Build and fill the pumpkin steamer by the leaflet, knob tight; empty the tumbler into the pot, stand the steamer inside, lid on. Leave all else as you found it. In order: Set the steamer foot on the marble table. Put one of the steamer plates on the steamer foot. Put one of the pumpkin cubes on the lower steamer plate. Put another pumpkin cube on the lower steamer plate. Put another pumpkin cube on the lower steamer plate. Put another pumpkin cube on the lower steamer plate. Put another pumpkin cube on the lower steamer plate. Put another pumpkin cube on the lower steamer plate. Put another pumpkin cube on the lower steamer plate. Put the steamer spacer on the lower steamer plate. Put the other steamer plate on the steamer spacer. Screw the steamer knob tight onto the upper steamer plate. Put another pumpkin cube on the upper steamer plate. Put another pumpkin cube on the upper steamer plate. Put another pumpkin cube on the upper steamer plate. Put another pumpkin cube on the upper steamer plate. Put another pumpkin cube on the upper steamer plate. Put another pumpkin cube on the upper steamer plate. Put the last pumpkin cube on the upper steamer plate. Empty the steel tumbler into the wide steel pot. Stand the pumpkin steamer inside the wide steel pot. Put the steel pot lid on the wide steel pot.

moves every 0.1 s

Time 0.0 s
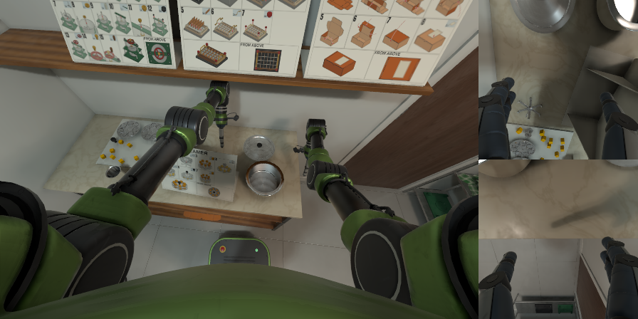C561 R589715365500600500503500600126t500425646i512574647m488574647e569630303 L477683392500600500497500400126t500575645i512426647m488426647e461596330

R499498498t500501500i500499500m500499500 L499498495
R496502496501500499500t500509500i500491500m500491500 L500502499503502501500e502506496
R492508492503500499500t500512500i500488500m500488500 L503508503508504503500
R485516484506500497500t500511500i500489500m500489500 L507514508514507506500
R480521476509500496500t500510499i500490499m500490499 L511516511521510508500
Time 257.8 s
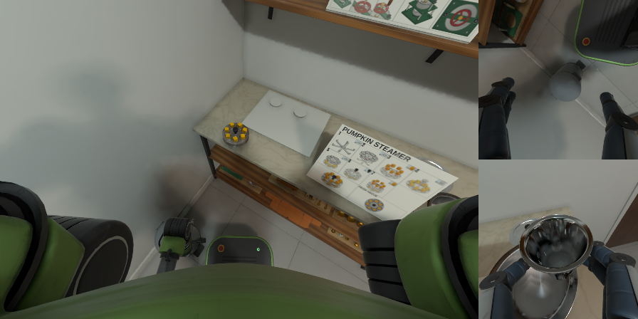C561 R734663271559550564574500432056t500462645i512536647m488535646e631614233 L441717268492596528504528404126t500575645i512426647m488426647e438636187

hold
R498498500496500495500
R497498501492500491500
R496498501488500487500
R496497501486500485500
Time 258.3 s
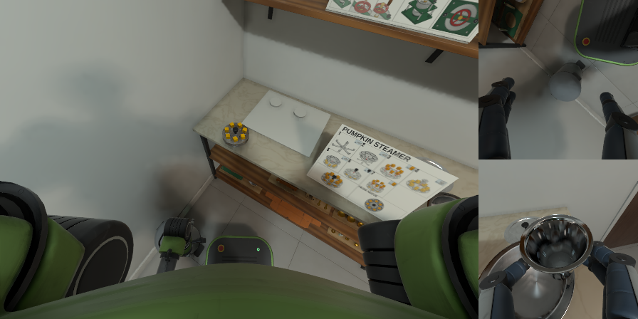C561 R734663271562550560573490433056t500462645i512536647m488535646e627619235 L441717268492596528504528404126t500575645i512426647m488426647e438636187

R495497502486500484500
R495497502486500484500
R495498502486500484500
R495498502485500484500
R495499502485500484500
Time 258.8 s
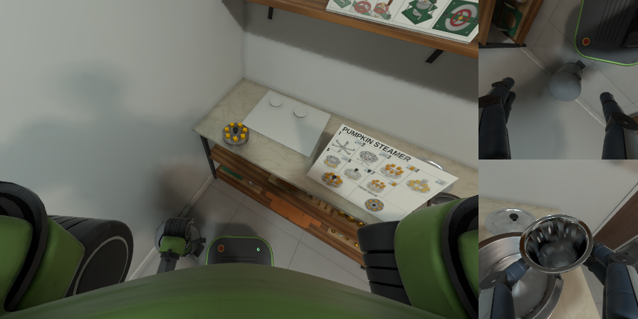C561 R733662271573546551568461438056t500462645i512536647m488535646e618630238 L441717268492596528504528404126t500575645i512426647m488426647e438636187

R495499503485500484500
R495500503486500484500
R495500503486500484500
R495501503486500483500
R495501504485500483500
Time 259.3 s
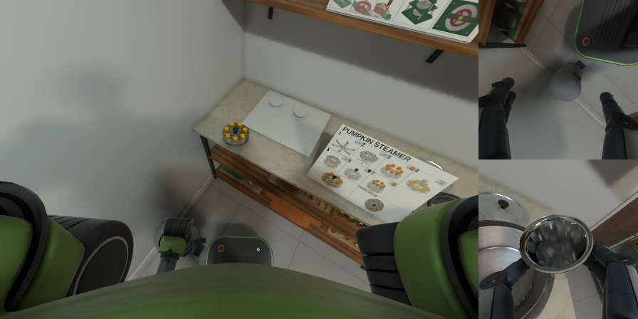C561 R732663272582538542556435449056t500462645i512536647m488535646e609637241 L441717268492596528504528404126t500575645i512426647m488426647e438636187

R495501503485501484500
R495501504485501484500
R495502503486500484500
R495502503486500484500
R495503503486500484500
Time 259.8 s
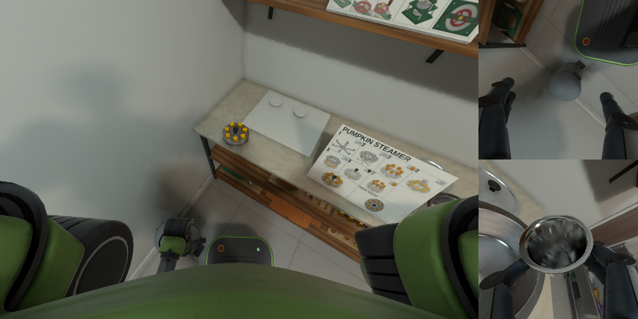C561 R730664274590526535539415465056t500462645i512536647m488535646e601643244 L441717268492596528504528404126t500575645i512426647m488426647e438636187

R495503504485500484500
R495502504485500484500
R494502504485500484500
R494501503486500483500
R494502504486500483500
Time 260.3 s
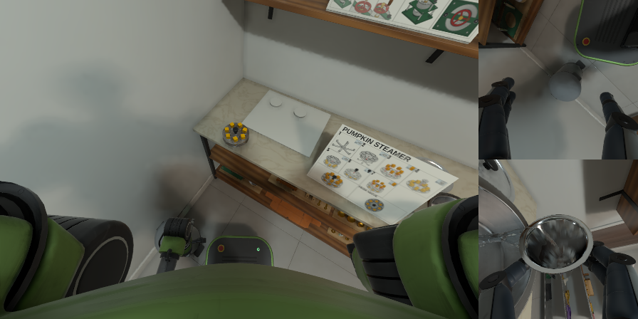C561 R729665275594512531518403484056t500462645i512536647m488535646e594647246 L441717268492596528504528404126t500575645i512426647m488426647e438636187

R494501504486500484500
R494500504485501484500
R493499505485501484500
R493498505485500484500
R493496505486500484500
